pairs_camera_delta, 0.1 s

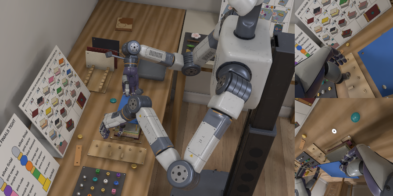R -91 -12 1823, 5 76 -64, -11 65 76, 0, tips 15 42 123, 20 55 125, 4 54 125, -12 50 121, -27 51 109. L -140 144 1686, -6 75 66, 98 15 -9, 31, tips 15 -24 125, 21 -70 126, 4 -70 126, -12 -70 122, -28 -72 110. Base. Camera 1325, 6 -75 -66

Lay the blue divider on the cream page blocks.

R: position x=+0 y=+1 z=+2 rotation rx=+0.1 ry=+0.0 rz=+0.0 thumb thumb_x=-1 thumb_y=+18 thumb_z=-8 index index_x=+0 index_y=-13 index_z=-5 middle middle_x=+1 middle_y=-6 middle_z=-2 ring ring_x=+0 ring_y=+0 ring_z=+0 little little_x=+0 little_y=+1 little_z=+0 | L: position x=+0 y=+0 z=+0 grip=-1 thumb thumb_x=+0 thumb_y=+0 thumb_z=+0 index index_x=+0 index_y=+1 index_z=+0 middle middle_x=+0 middle_y=+0 middle_z=+0 ring ring_x=+0 ring_y=+0 ring_z=+0 little little_x=+0 little_y=+0 little_z=+0 | base forward=+0 left=+0 turn_left=+0.0
